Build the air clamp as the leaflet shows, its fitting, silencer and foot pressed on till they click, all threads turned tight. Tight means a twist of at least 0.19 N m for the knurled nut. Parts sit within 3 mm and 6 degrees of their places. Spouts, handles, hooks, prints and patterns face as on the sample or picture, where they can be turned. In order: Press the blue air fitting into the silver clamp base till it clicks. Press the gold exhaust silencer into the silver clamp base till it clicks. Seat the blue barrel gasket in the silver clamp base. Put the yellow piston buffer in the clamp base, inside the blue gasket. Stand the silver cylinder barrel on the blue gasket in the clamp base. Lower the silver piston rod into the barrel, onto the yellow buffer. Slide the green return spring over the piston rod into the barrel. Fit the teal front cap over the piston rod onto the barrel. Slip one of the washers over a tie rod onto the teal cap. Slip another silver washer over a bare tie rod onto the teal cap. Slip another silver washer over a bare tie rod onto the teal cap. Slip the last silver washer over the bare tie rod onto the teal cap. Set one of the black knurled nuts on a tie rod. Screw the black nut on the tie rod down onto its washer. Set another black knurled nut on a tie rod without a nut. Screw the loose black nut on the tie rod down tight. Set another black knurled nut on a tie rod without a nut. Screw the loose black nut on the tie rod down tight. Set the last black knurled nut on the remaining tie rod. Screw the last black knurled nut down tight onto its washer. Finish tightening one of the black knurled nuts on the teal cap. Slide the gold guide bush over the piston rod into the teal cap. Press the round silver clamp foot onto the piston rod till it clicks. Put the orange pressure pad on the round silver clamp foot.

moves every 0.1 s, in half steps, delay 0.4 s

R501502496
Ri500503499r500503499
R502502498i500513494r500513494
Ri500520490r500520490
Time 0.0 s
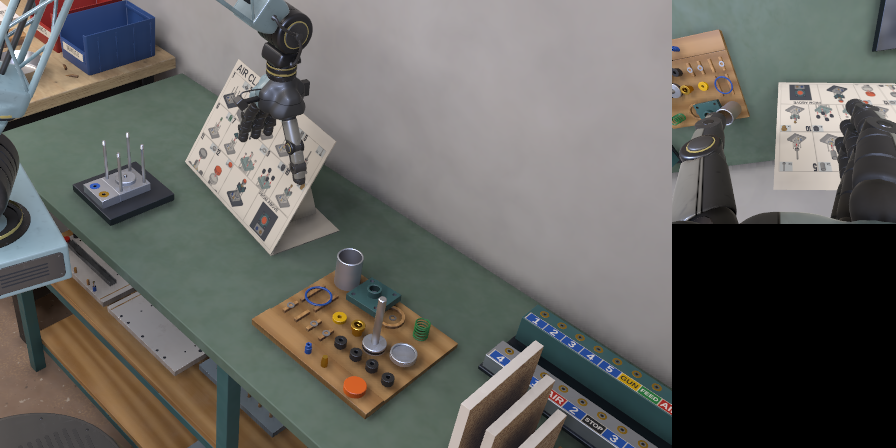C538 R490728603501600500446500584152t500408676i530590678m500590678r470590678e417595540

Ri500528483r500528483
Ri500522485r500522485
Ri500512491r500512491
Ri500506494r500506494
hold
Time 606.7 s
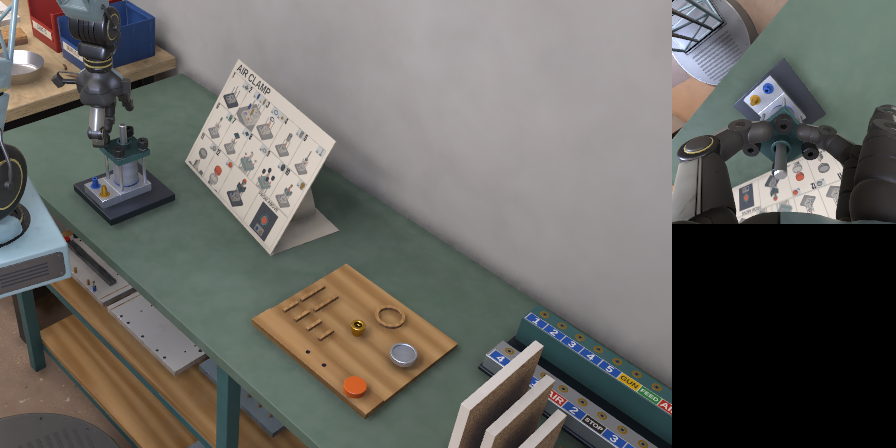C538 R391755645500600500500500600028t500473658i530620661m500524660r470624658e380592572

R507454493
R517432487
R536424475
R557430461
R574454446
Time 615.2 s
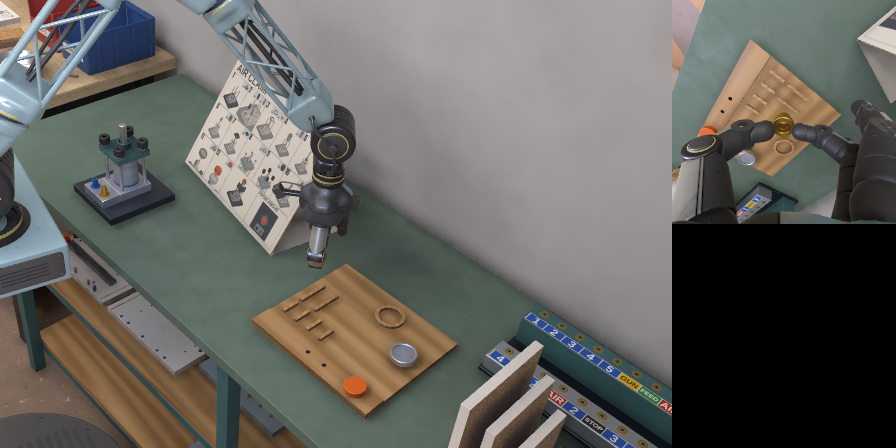C538 R514755559500600499518501598021t500476659i530596676m500520660r470595676e437607550

R413484568500516502500
R411484567502516502500
R411484567502514502500
R413484568502514502500e418478522
R413484568500514502500
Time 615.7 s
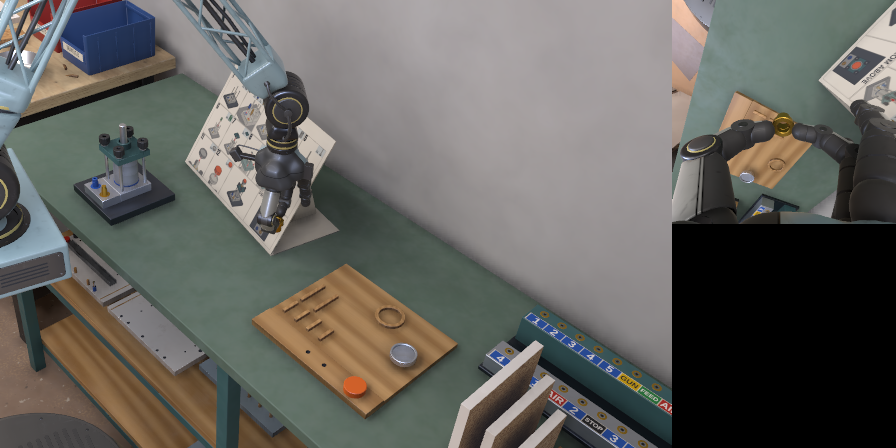C538 R491750576500600499530501595021t500476659i530595676m500520660r470595677e419598555

R413484568500514502500
R413484566500514500500
R413484566502514500500
R412484568502514502500
R411484567502514502500
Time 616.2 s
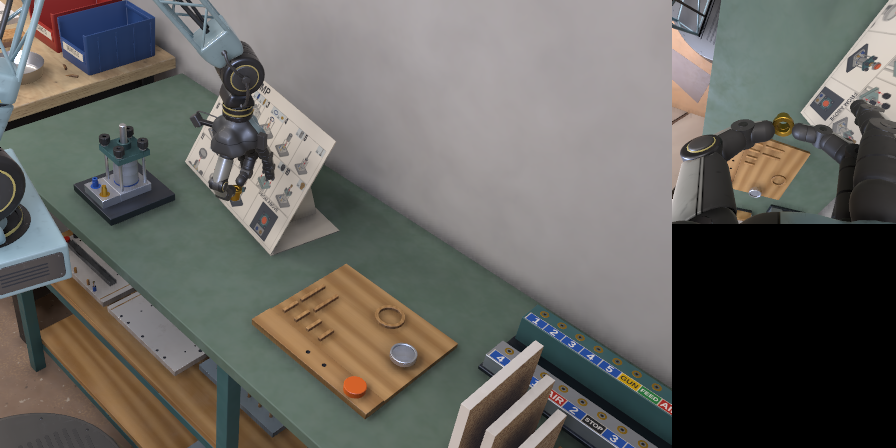C538 R468745594500600499543501590021t500476658i530595676m500520660r470595677e402592557

R413484568500514502500
R413484566500516502500
R415484566502516502500
R415486566502514502500
R415486564502514502500
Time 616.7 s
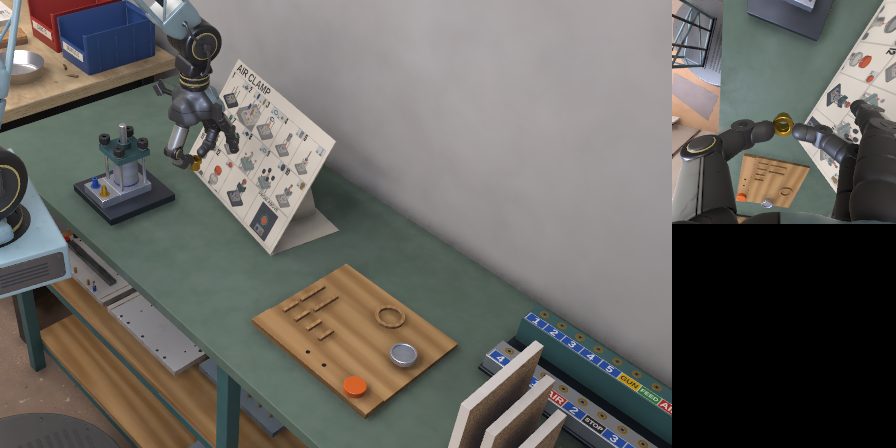C538 R445741612501600500554500584021t500476658i530595676m500520660r470595676e388588555

R418486563502514500500
R420490561502514500500
R422494560500512502500
R431500555500510502500
R441506549502510502500
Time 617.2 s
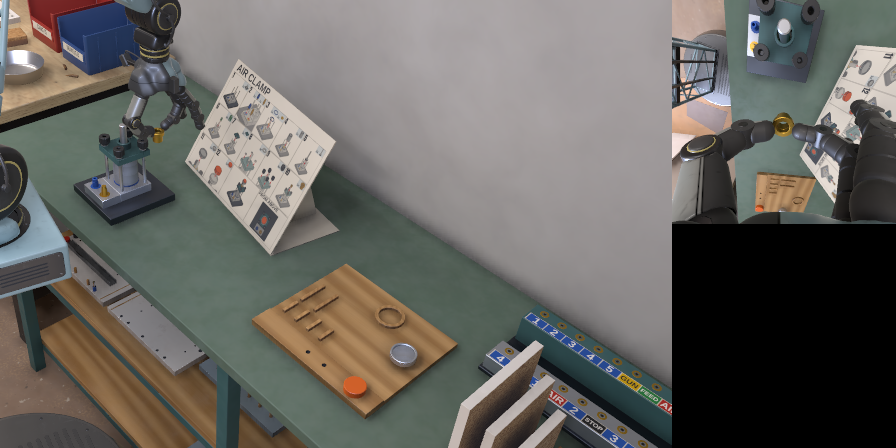C538 R422736629500600499565500576021t500476658i530595676m500520660r470595676e380587555

R456512534502508502500
R476518518
R493518505
hold
hold
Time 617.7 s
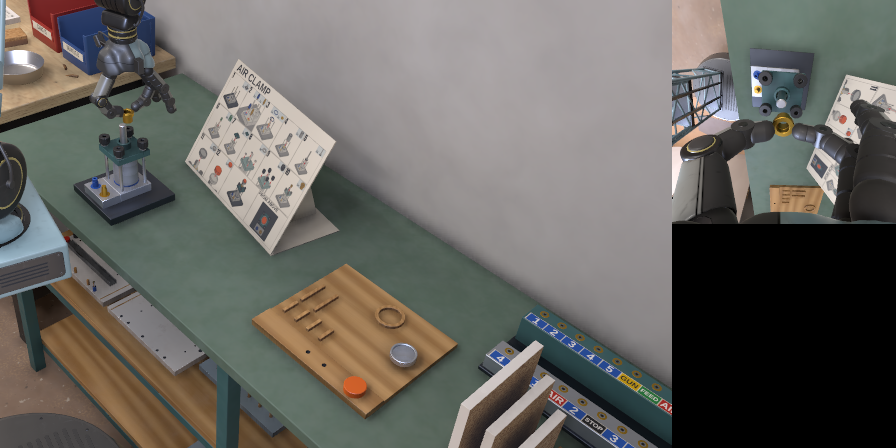C538 R404736644500600499572500569021t500476658i530595676m500520660r470595676e376587558

hold
R504502499
hold
hold
hold
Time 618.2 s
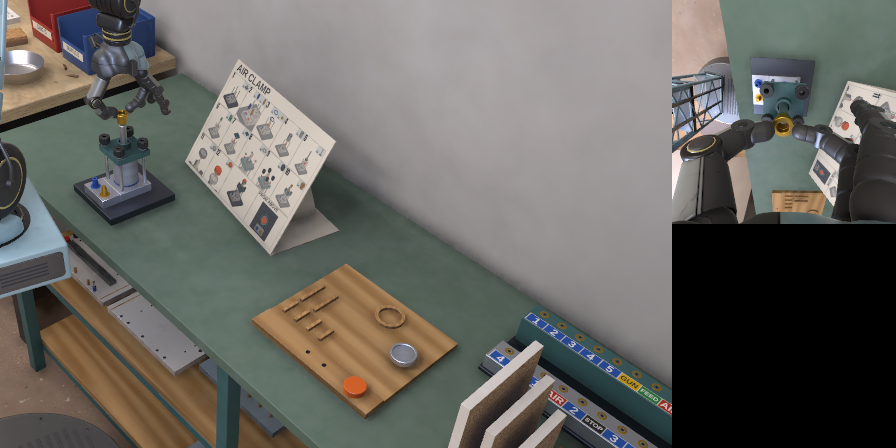C538 R401738645499600500573501569021t500476658i530595676m500520660r470595676e376588561

R505500497
hold
hold
hold
R503504496502502500500
R503508495
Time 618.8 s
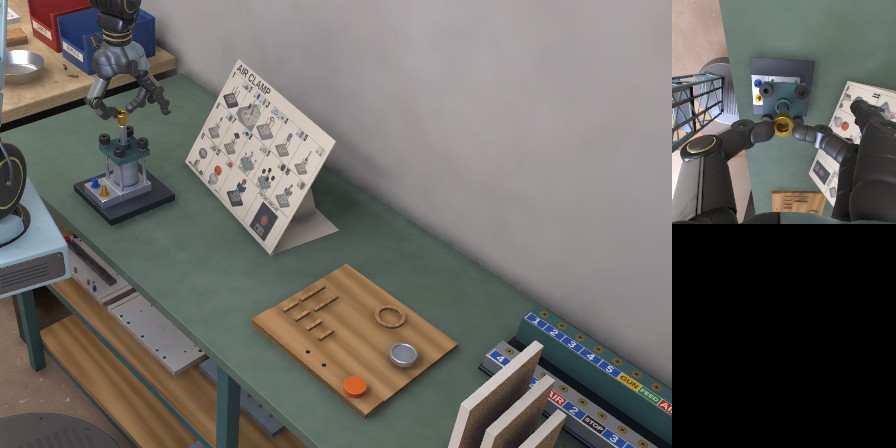C538 R402738645499600500573501569021t500476658i530595676m500520660r470595676e376588562

R503512495502502502500
R503512496
R504512499
R502510498
R503508496
hold
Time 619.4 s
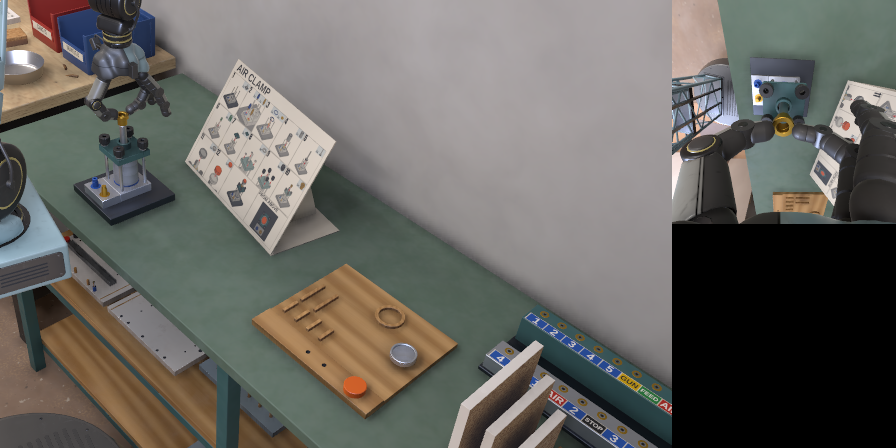C538 R402739645499600501574500568021t500476658i530595676m500520660r470595676e376588562

hold
hold
R504512499t500518489m500474484r500501499
R504524499t500520487m500470481
R504534499t500522486m500468480
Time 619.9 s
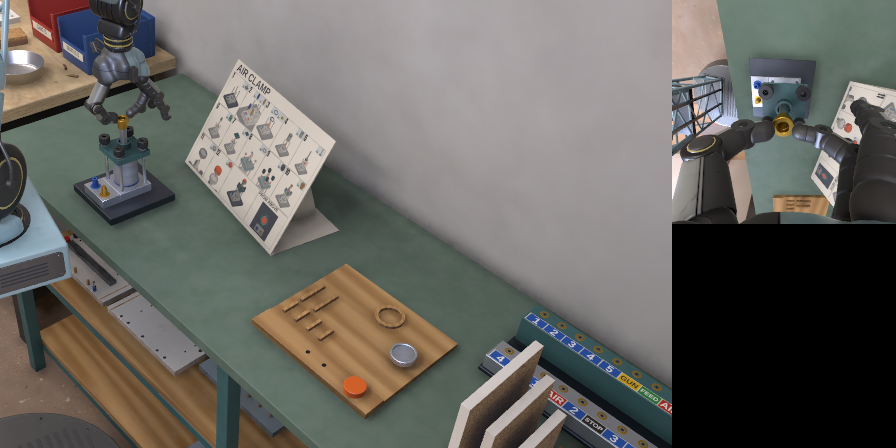C538 R402741645498600501574501568021t500476658i530595676m500520660r470595676e377589563

R502536498e496520560
R503538496r500499500
R503538496
R504536499
R503532496
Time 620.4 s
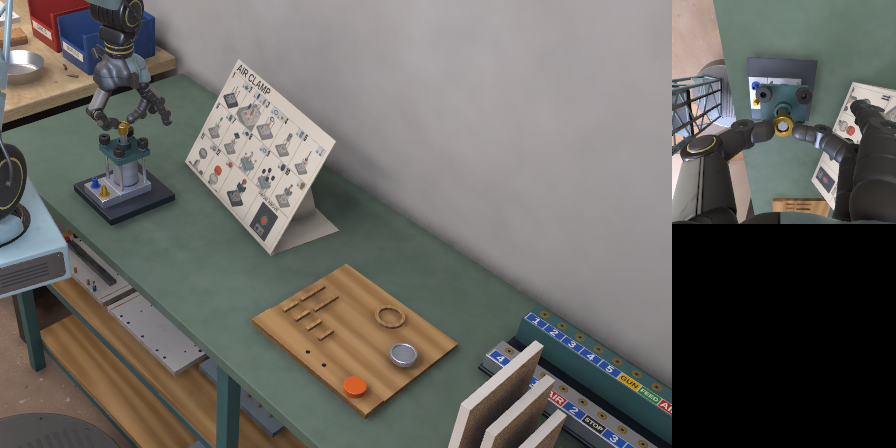C538 R402746645498600500574501568020t500476659i530595676m500520661r470595676e378590566

R503532496
R503534496t500521487m500467478
R502534498
R502530498
R503530496
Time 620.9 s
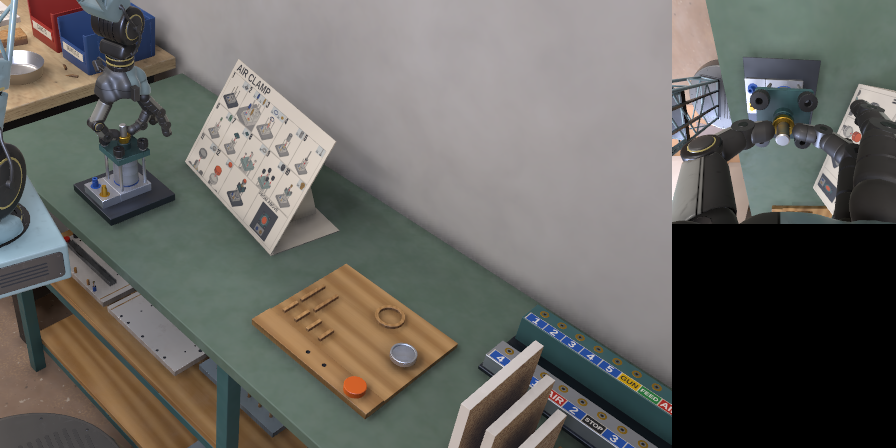C538 R402753645499600501574500568021t500476658i530595676m500521661r470594676e379592572

hold
R503520496t500522489m500468481
R503512496
R503508496500500500500
R503504496
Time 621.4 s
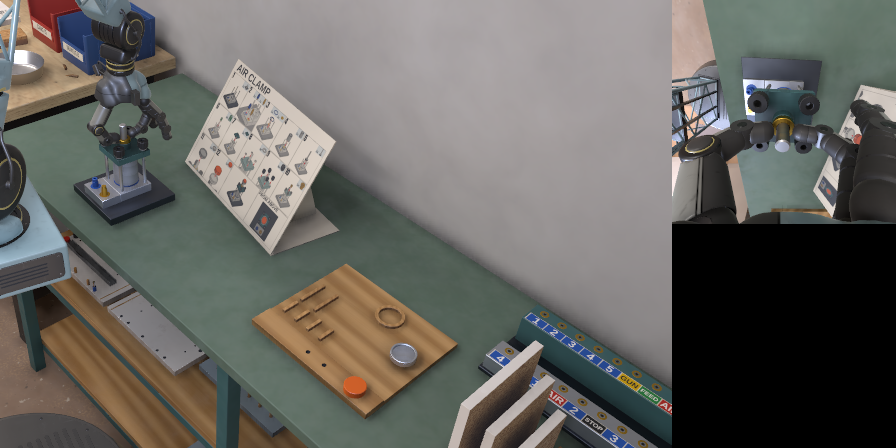C538 R402755645498600501573500568022t500476657i530595676m500521658r470594676e380593575

R503502496
hold
hold
Rt500511494m500482491
R504502499t500499500m500499500
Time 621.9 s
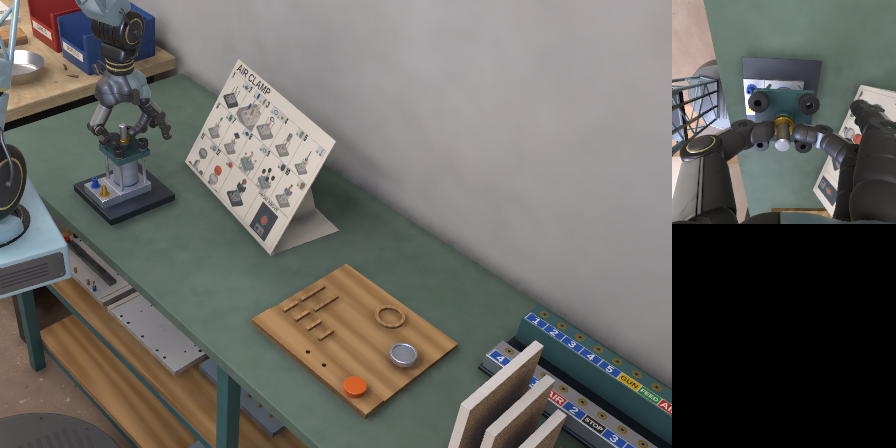C538 R402754645499600501573500568021t500476658i530595676m500521660r470594676e379593574

Rm500501500
Rt500499500
Rt500499500m500502500
Rt500498500i500502499m500502500r500502499
Rt500495500i500504498m500504500r500504498
Ri500507497r500507497
Rt500497500i500515492r500514493
R503494496i500516490m500502500r500520488
R503478496t500496500i500516489m500505500r500519488
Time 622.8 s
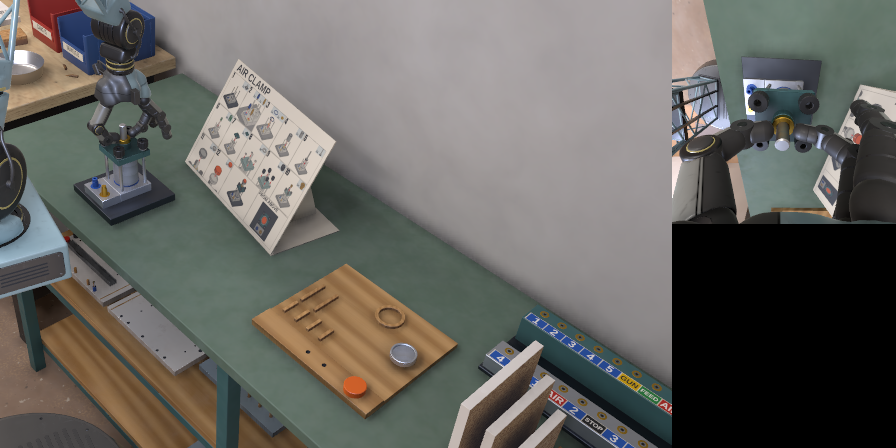C538 R402754645499600501573500568023t500475658i530595676m500522660r470594676e379593574

R512458490t500493500i500514489m500508500r500515489
R529440477t500490503m500510503r500509493
R551440461t500490507i500507495m500511508
R570454449
R582474439r500501499
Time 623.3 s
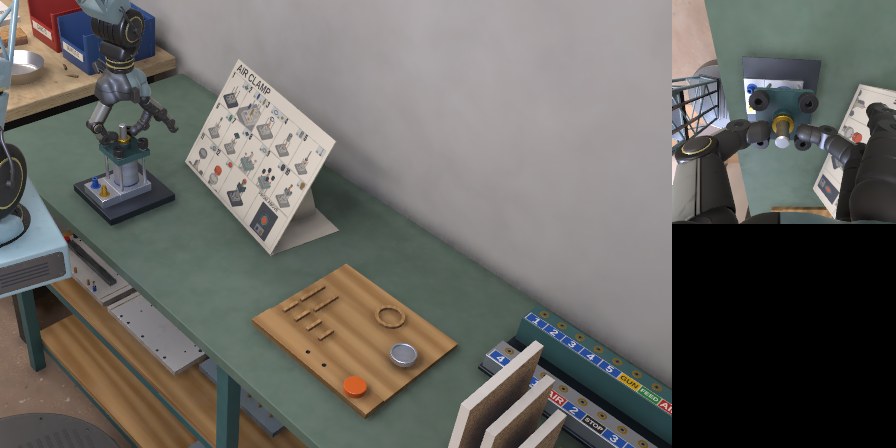C538 R402753645499600501573500568032t500471658i530613666m500526660r470615664e379592572

R591490435
R592502431
R594510430498500500500
R595514428i500501499
R597516428t500499500
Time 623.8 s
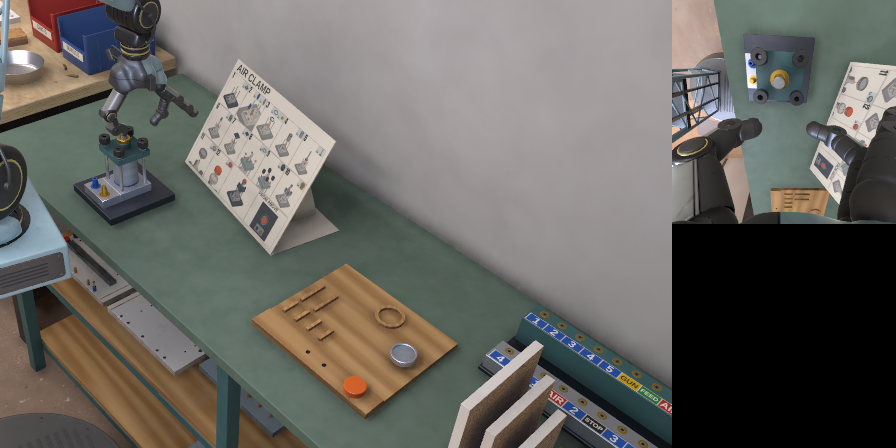C538 R414740635499600502573500568057t500459664i530625657m500540668r470624658e379588558

R597518428
R597518428
R597518428
R595518428
R594518430e534514525
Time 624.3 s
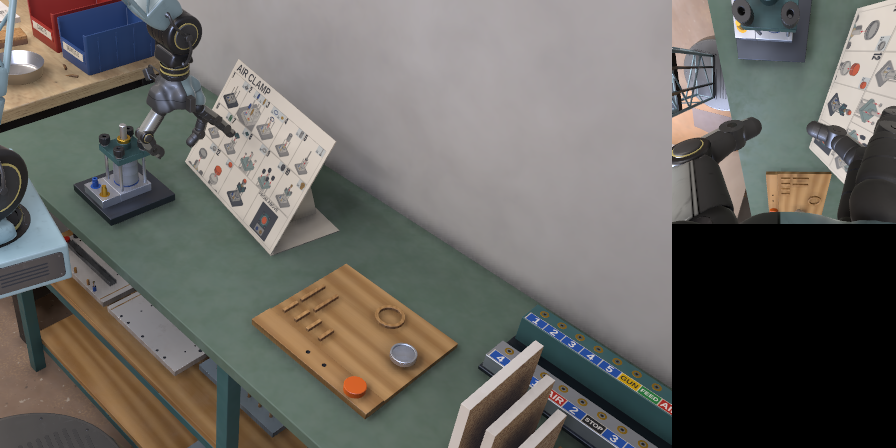C538 R437741617498600501573501568058t500459666i530624658m500540668r470624657e385588556

R595518428
R597518428
R597518428
R597518428
R595518428498500498500
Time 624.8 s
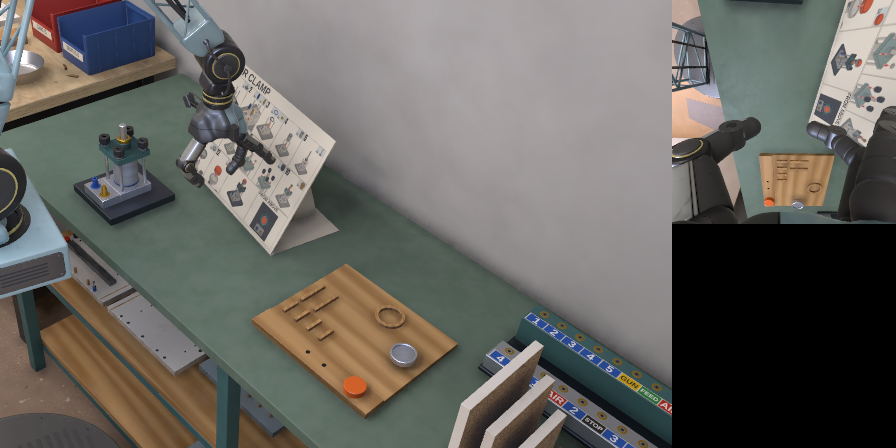C538 R461745600498600501573501568059t500458666i530623658m500540668r470624657e397591558

R592518429
R594518430
R594518430
R597518428
R595518428
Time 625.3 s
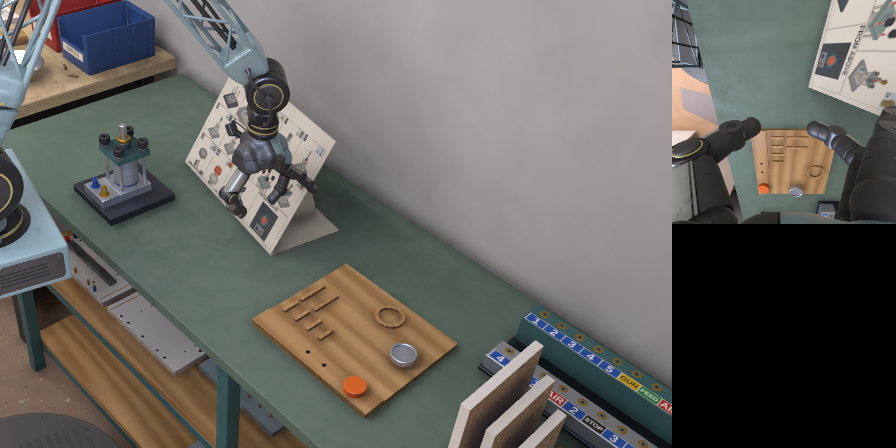C538 R485749581498600501573501568059t500458666i530623658m500540668r470624657e413596558

R595518428e542526507
R595518428
R594518430
R594518430
R594520430
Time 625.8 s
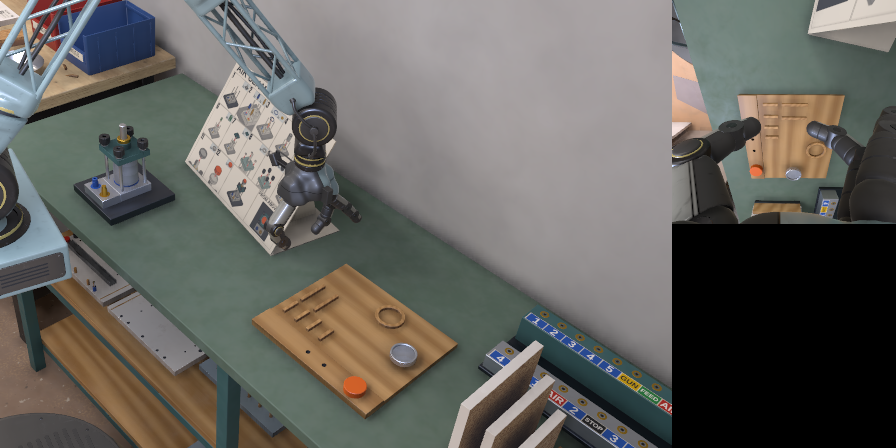C538 R508752564498600500573501568059t500458666i530623658m500540668r470624657e430604555

R594522432
R589524433
R585528434
R582534437
R577542444
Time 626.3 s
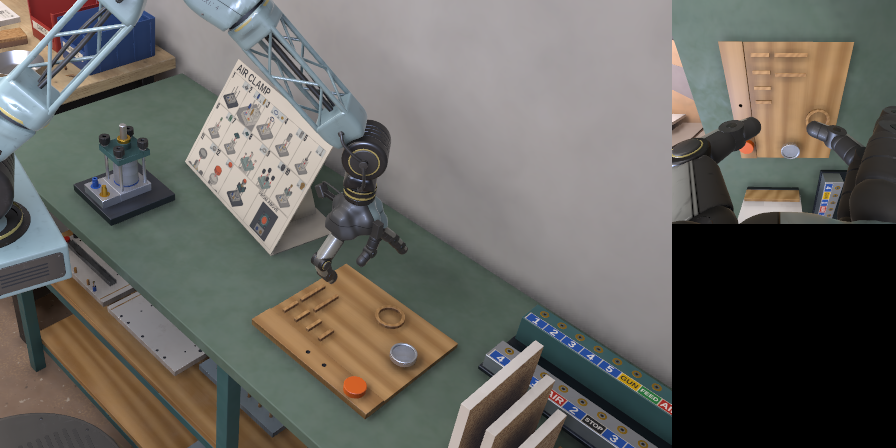C538 R532756546498600500573501568059t500458666i530623658m500540668r470624657e448616549

R569552451e532540505
R553560460
R539566471
R522560484
R509546494
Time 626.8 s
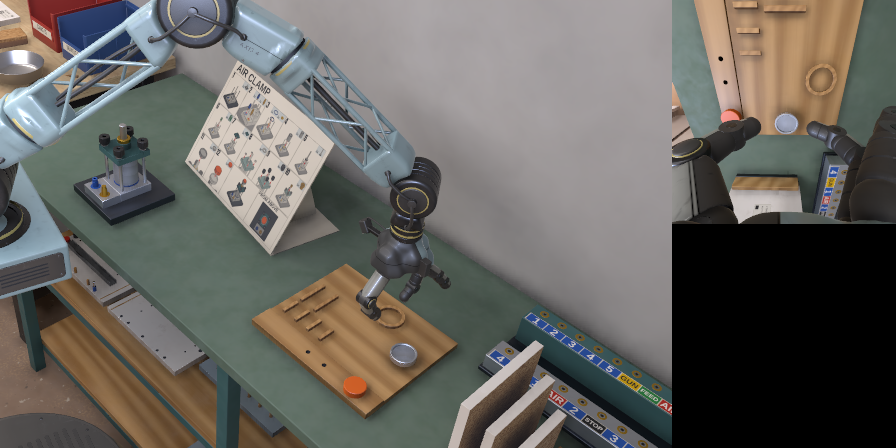C538 R553763530498600500573501568059t500458666i530623658m500540668r470624657e464631541

R504528499
hold
hold
hold
hold
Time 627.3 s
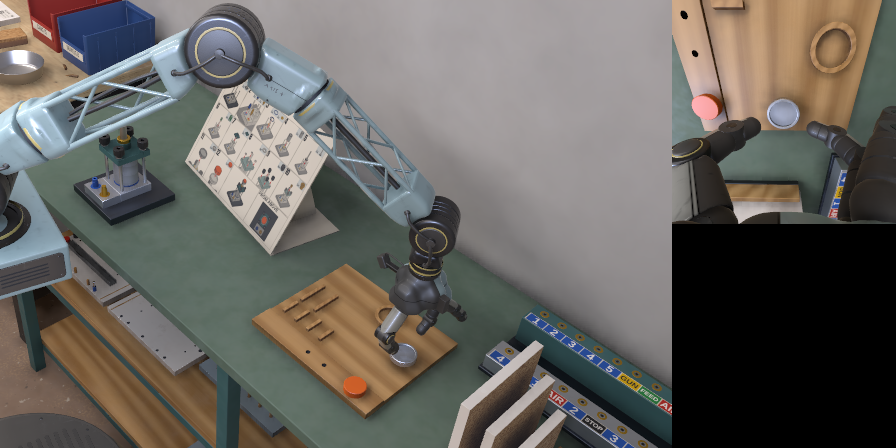C538 R561777523498600500573501568059t500458666i530623658m500540668r470624657e473643538

R500512498500500498500
R501524496
R501534494
R503538496
R502534498
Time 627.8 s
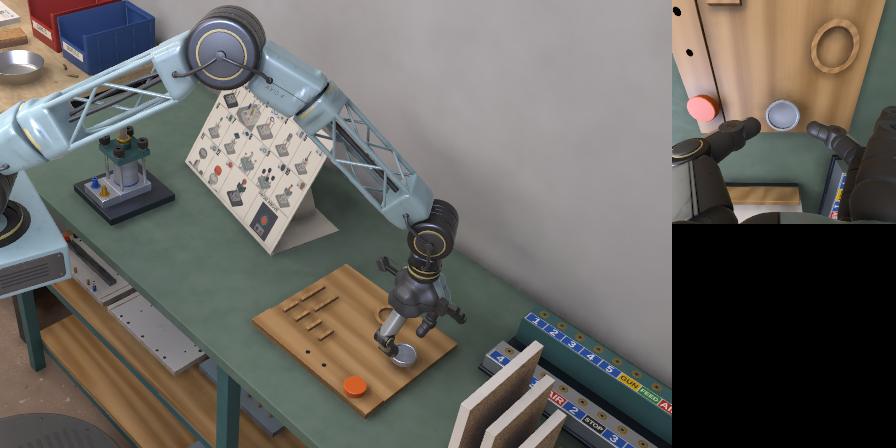C538 R561778523499600500573501568059t500458666i530623658m500540668r470624657e473644538

R502524498
R504512499498498498500
hold
R502504500500500500500
hold
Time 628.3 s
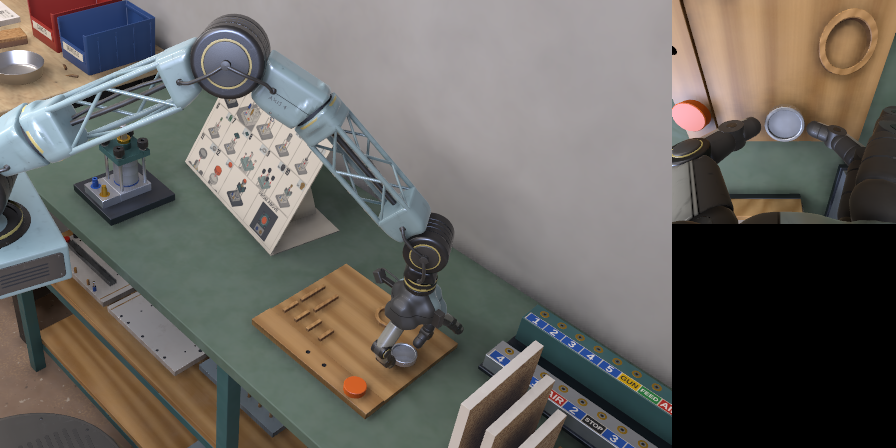C538 R561786523500600500573500568059t500458666i530623658m500540668r470624657e475647537

hold
Rt500504495m500496495
Rt500505492m500495492
R504504501m500495493
Rm500496496
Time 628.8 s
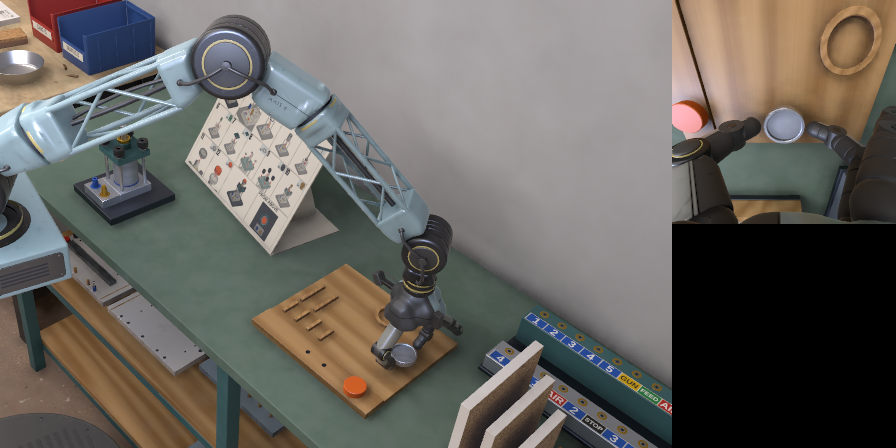C538 R561786523501600500573500568059t500458666i530623658m500540668r470624657e475648537

Rt500501498m500495499
Rt500501500m500495500
Rt500502501m500495500
Rt500499503m500499499
Rt500504502i500499500m500493497r500497502
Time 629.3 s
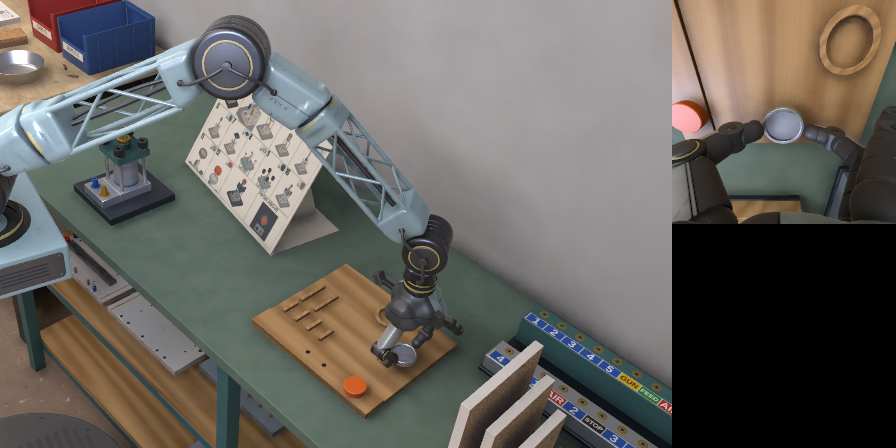C538 R561786523501600500573500568047t500463658i530623658m500534660r470624657e475648537

Rt500509499i500496503m500485494r500493506
R502504498t500507499i500494505m500490497r500492506
R502492500t500507497r500493506
R495474503t500508497i500499500m500489497r500492506
R478452516t500509496m500488496r500493505
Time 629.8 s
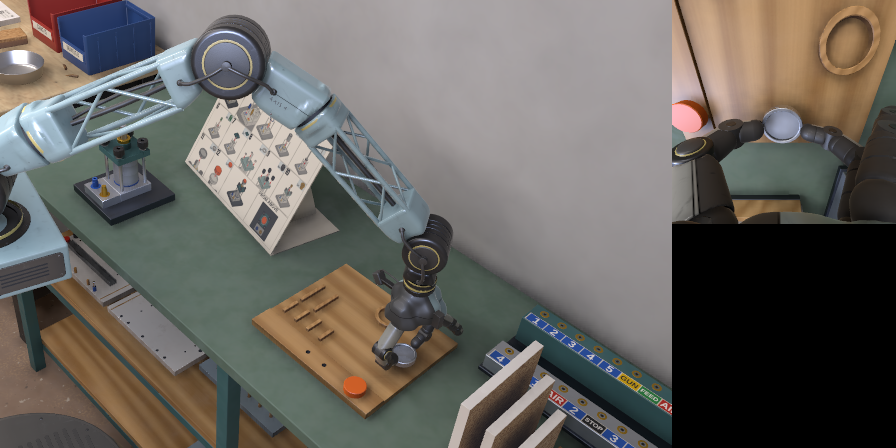C538 R561786523501600500573500568044t500463659i530621660m500531660r470622659e475648537

R459440530i500500499m500487495r500492505
R442442545t500510495i500502498m500486495r500493504
R432450553i500503498m500485494r500494504
R423458558t500511495r500495503e417412565
R420462561i500503498m500483493r500496503
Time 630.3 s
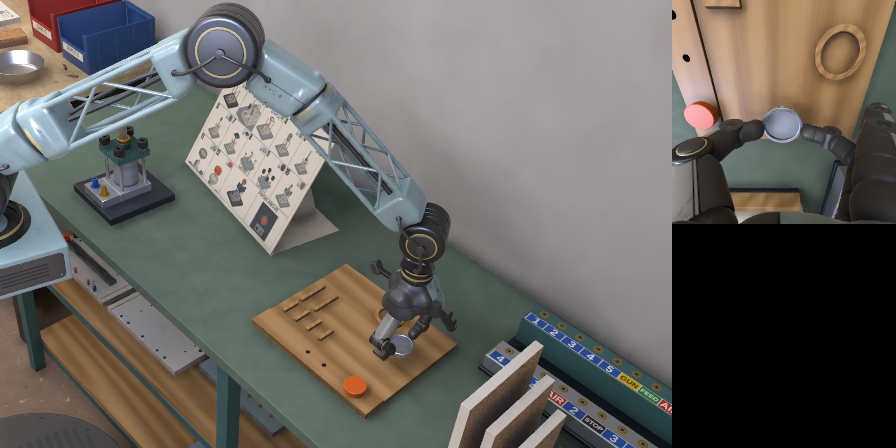C538 R558779525501600500573499568044t500463660i530611668m500531660r470611667e473643538

R415466564t500511495r500496502
R415470566t500512494i500499500m500482492r500496502
R413472566
R413472566t500513494i500499501m500480492r500497501
R411472567r500496502
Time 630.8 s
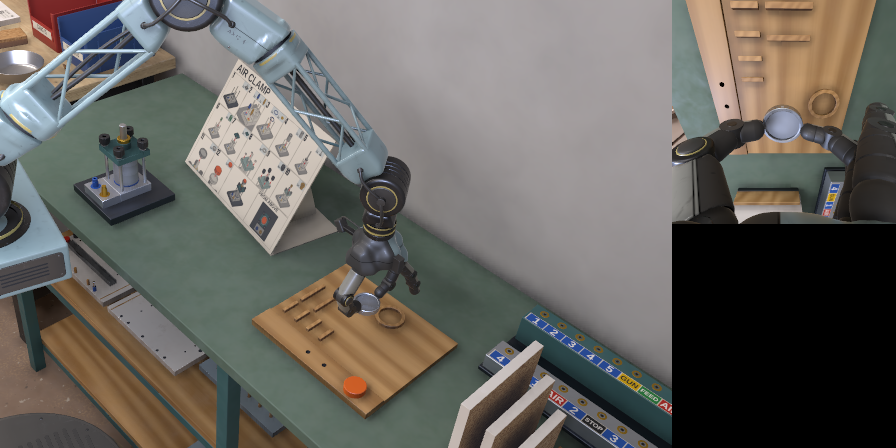C538 R539767540502600500573499568044t500464659i530611668m500531661r470603672e458625547

R413472568
R413472568i500502499r500497501
R413472566
R413474566
R413474568e401460533
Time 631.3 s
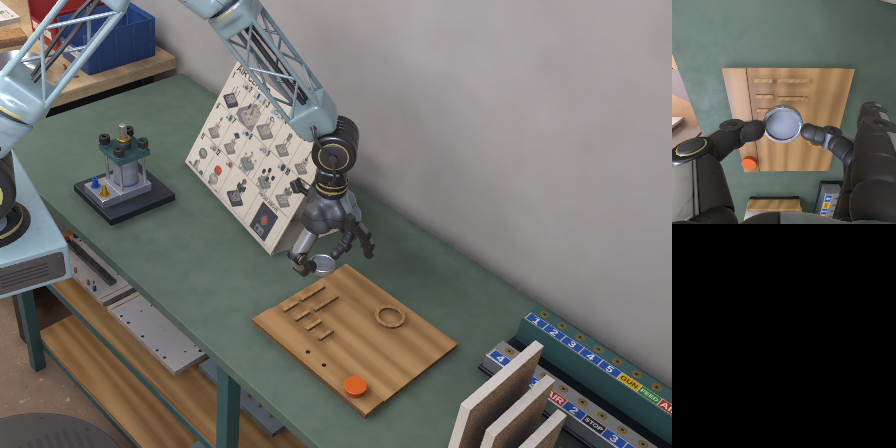C538 R516759557501600500573499568044t500464659i530607671m500531661r470598675e440610554

R413472568
R413472568
R413472566
R413474566
R413472568
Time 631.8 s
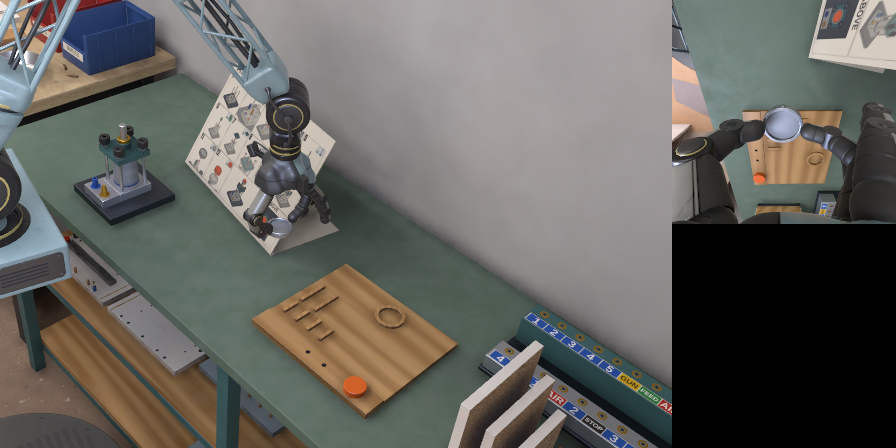C538 R493751575501600500573499568044t500464659i530608670m500531661r470595676e420599558

R413472568
R413472568
R413474566
R413472566
R413472566
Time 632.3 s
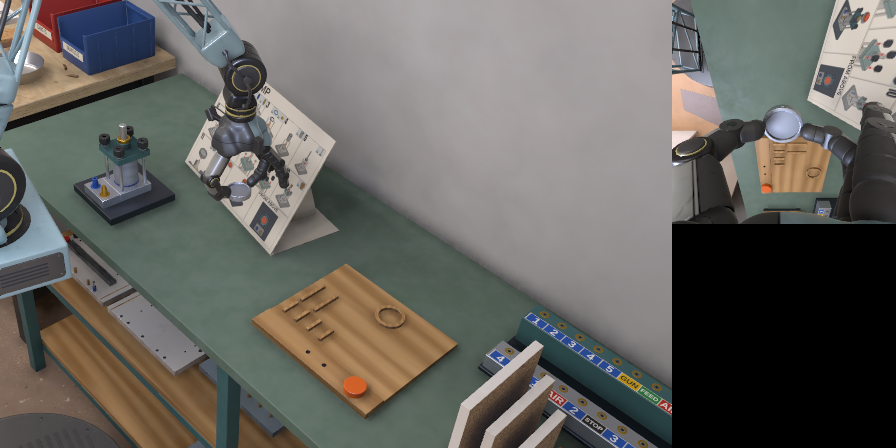C538 R470744592501600500573499568044t500464659i530608670m500531661r470595676e401592558

R413472566
R415474566
R415472566
R414472568
R415474566
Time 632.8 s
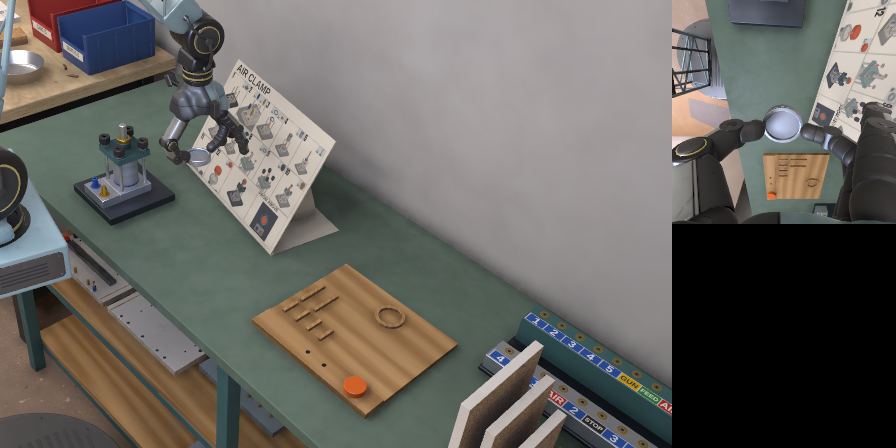C538 R447736610501600500573499568044t500464659i530608670m500531661r470595676e386587553

R415480564
R418486563t500514493r500499501
R420492561
R425506558
R432522553
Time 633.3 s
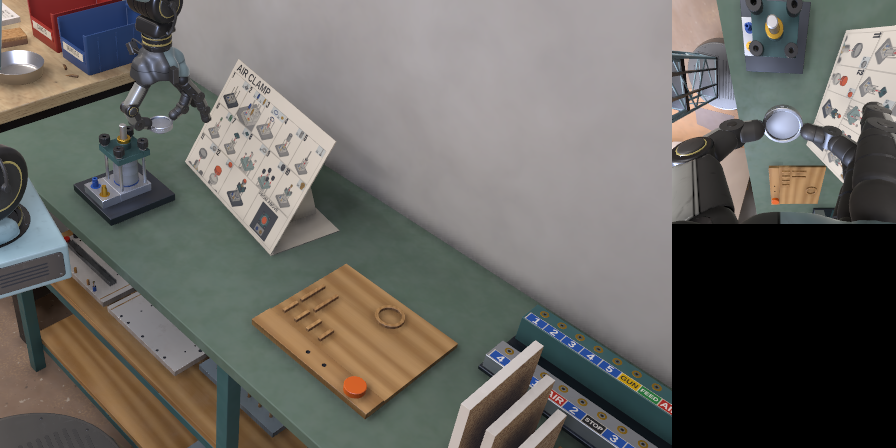C538 R425729627501600500573499568044t500464659i530608670m500531661r470595676e377586548

R451540539
R470552525e499520586
R488548510
R498536502
R503518496
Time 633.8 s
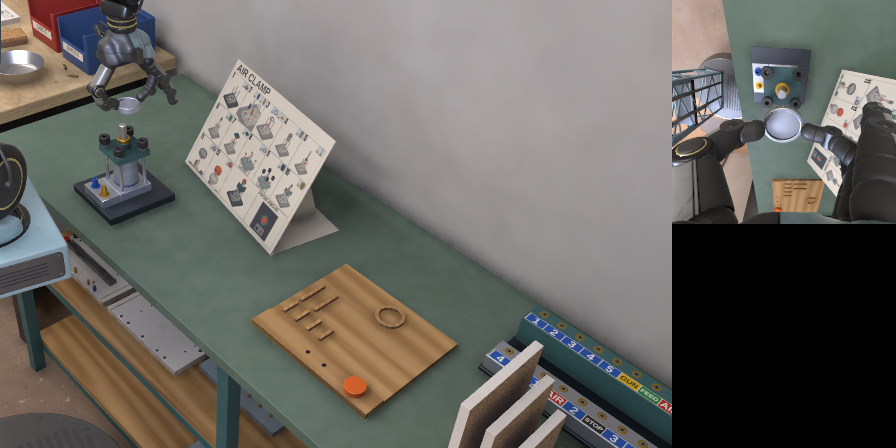C538 R405730642501600500573499568044t500464659i530608670m500531661r470594677e374586553

hold
hold
hold
hold
R504506499
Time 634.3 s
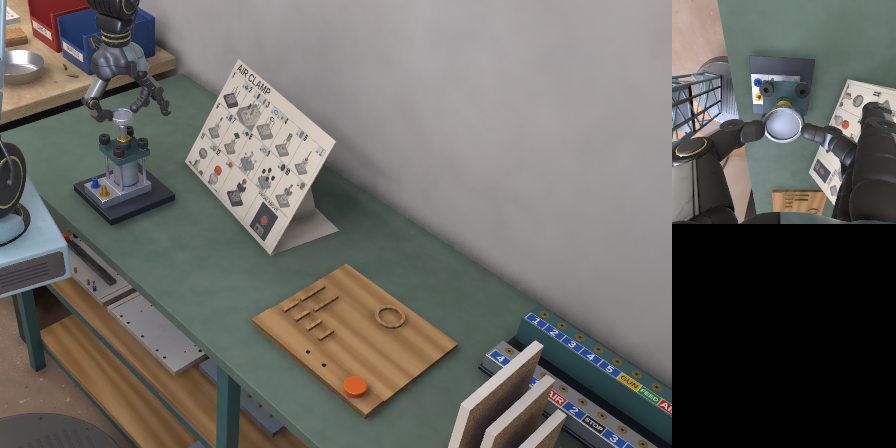C538 R402739645501600500573500568044t500464659i530608670m500532661r470594677e375588561

R507508497
R505512497
R504512499
R502512498
R504510499
hold
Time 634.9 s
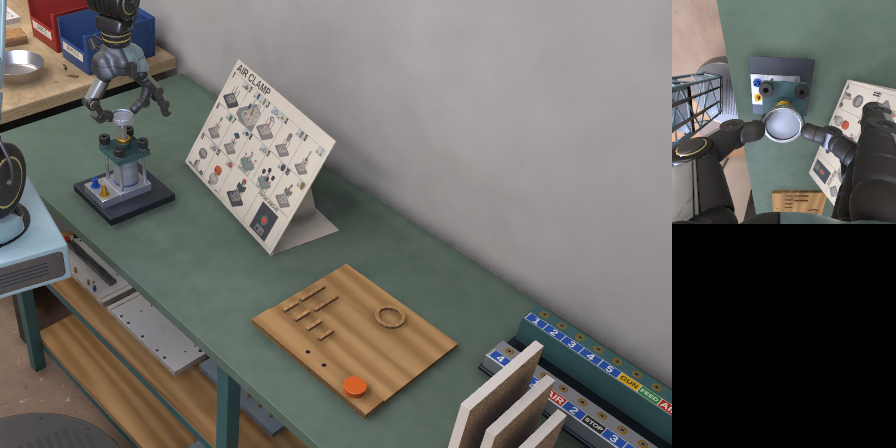C538 R402739645501600500573500568044t500464659i530608670m500532661r470594677e375588562

hold
R503502496
hold
hold
hold
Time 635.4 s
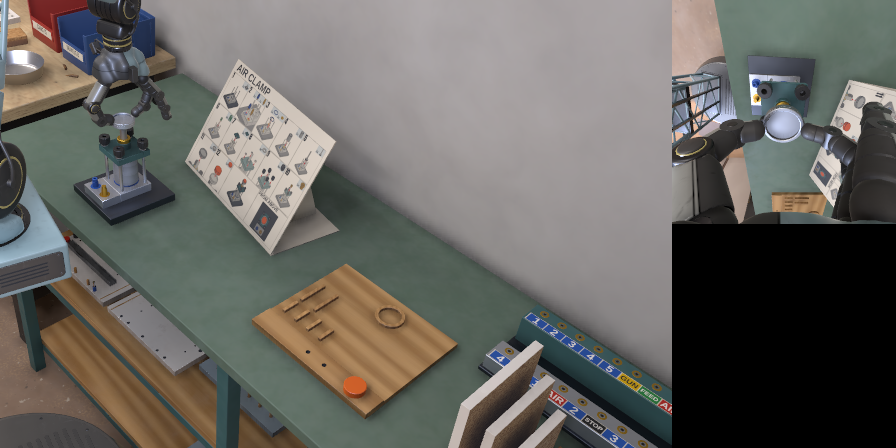C538 R402741645501600500573500568044t500464659i530608670m500531661r470594677e376589564

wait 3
R503508496t500519490m500471486r500502499
R503514496t500521489m500467483r500501499
R503520496t500521488m500466482
R503526496
R503530496t500521491m500465480
R501532496498500502500
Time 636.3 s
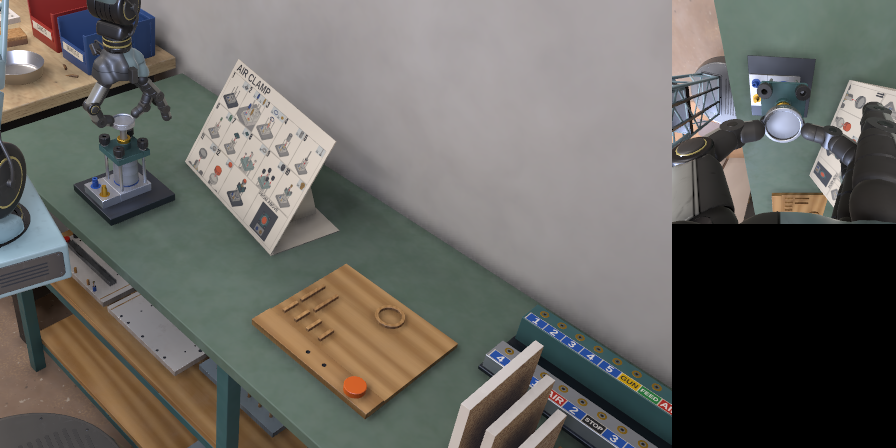C538 R402742645501600500573499568044t500464658i530608670m500532661r470595676e376589564

R501532496
R503530496
R503522496
R503514496
R503508496
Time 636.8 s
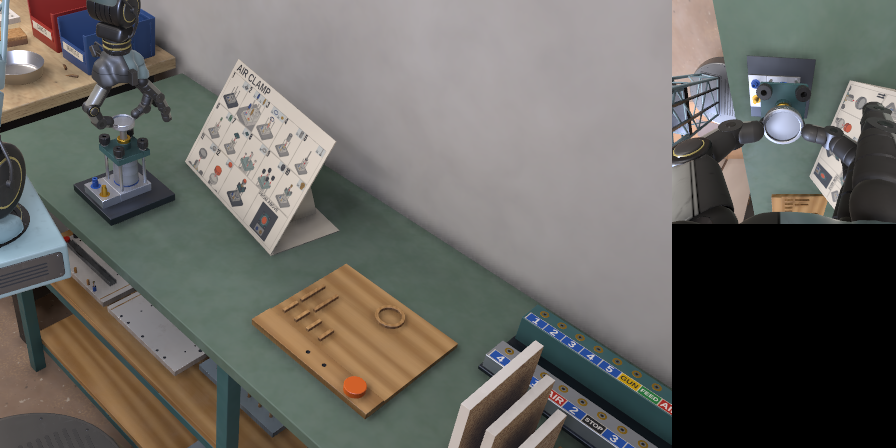C538 R402743645501600500573499568045t500463656i530608670m500532659r470595676e376589565

R503502496
hold
R503504496
hold
hold
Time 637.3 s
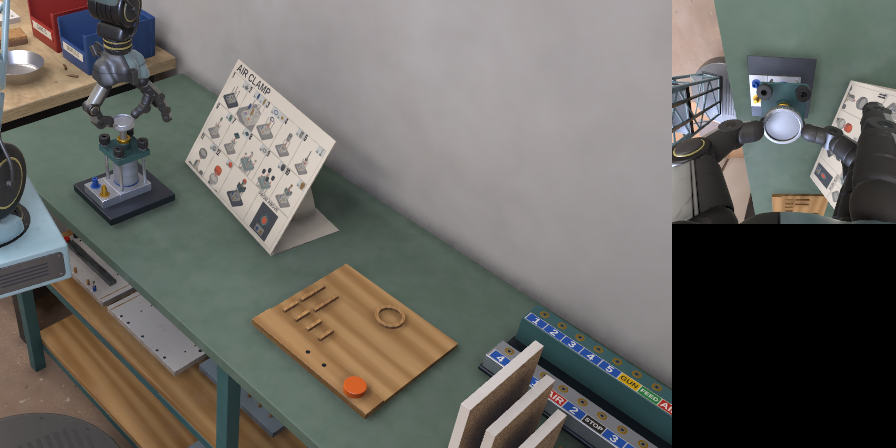C538 R402743645500600500573500568045t500463657i530608670m500531659r470595676e376589565

R503502496
R503500496
R503498496
R503498496
R503498496
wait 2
R503502496t500511495m500481492
R503504496t500500499m500499500
Rt500499501m500501500
hold
Rt500499502m500501500
Rt500499503i500501499m500502500r500502499
Rt500497505m500503500
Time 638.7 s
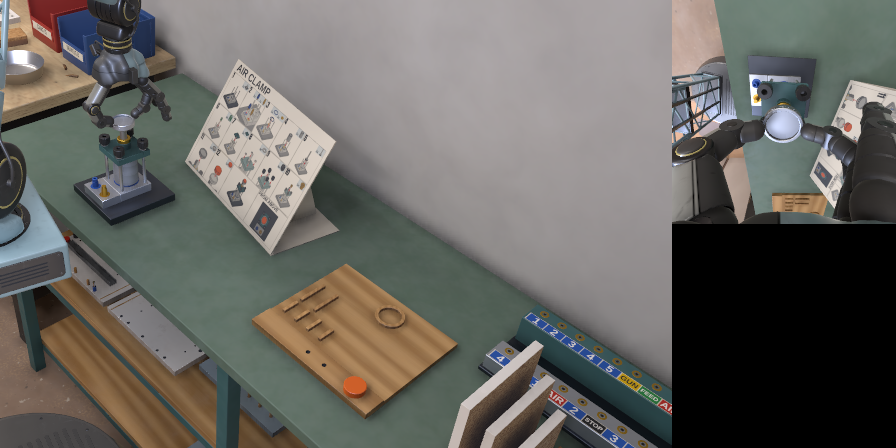C538 R402742645500600500573500568044t500464659i530608670m500531661r470595676e376589564

Rm500504500
hold
Rt500500499i500506496m500503503r500510495
R505494497t500501498i500510492m500501503r500518490
R505480495t500501497i500511491m500500502r500520488
R518468483t500501497i500510492r500517488
R539464461i500507494r500511491
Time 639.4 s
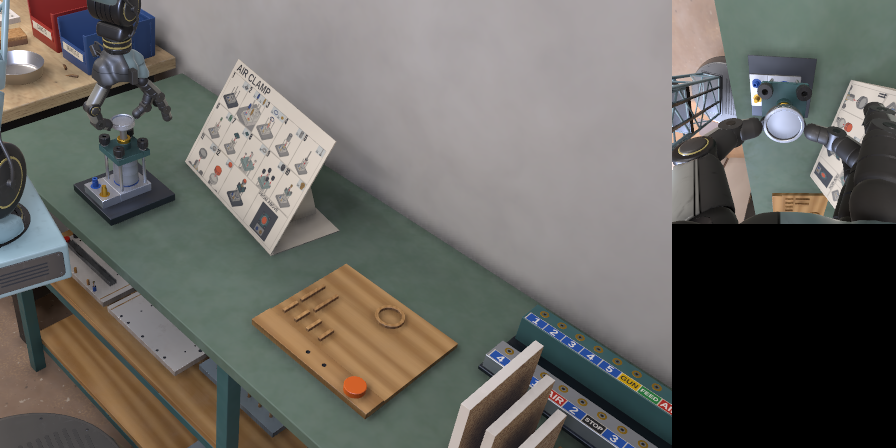C538 R402742644500600500573500568053t500460665i530609669m500536661r470597675e376589564

R560474439r500507494
R572492427i500501499r500504497
R577508422i500505496
R578518420i500505496
R578522418
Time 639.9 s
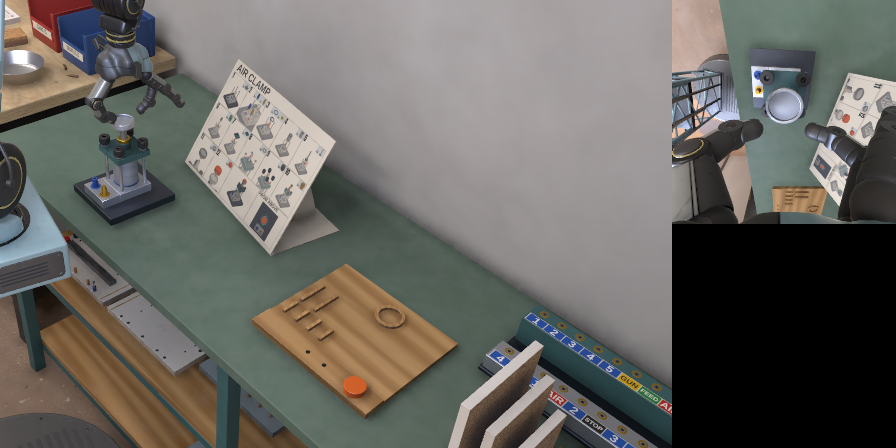C538 R406736640500600500573500568052t500461661i530623659m500537663r470621659e375587558

R579526416
R581528417
R580530419
R580530419
R580530419
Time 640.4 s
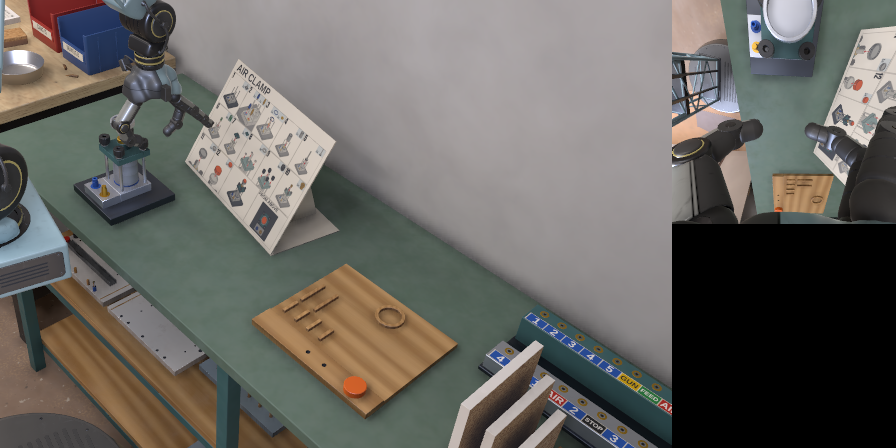C538 R425738620500600500573500568052t500461661i530624657m500537663r470624657e378586551

R581532417
R581530417
R578530418
R580530419
R580532419
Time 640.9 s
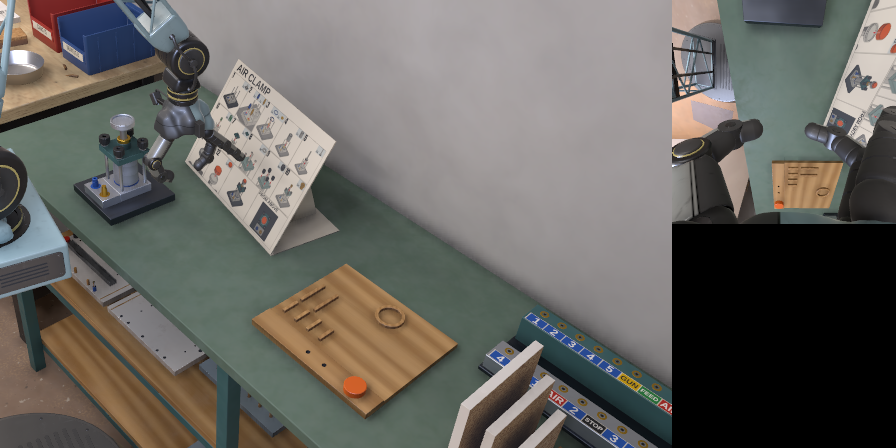C538 R444745599500600500573500568052t500461661i530623658m500537663r470624657e386587552

R581532417e541516521
R579532416
R578530418
R580530418
R581530417
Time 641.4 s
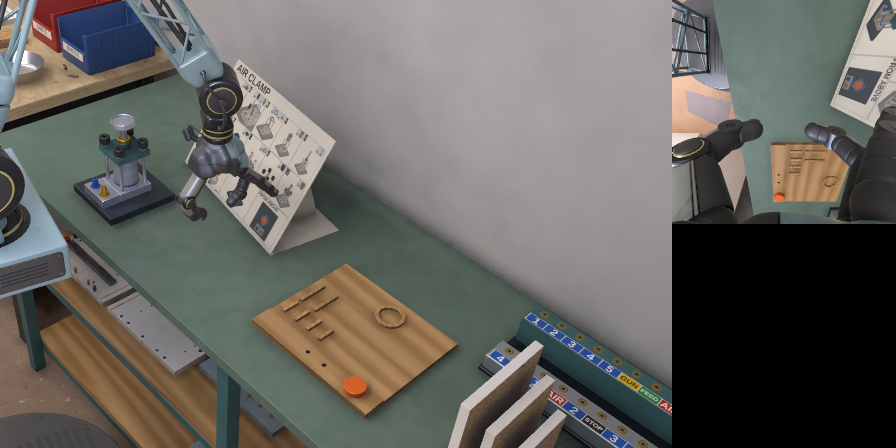C538 R464752579500600500573500568052t500461661i530623658m500537663r470624657e400591554

R581532417
R578532418
R578530418
R578530418
R578530418500500498500
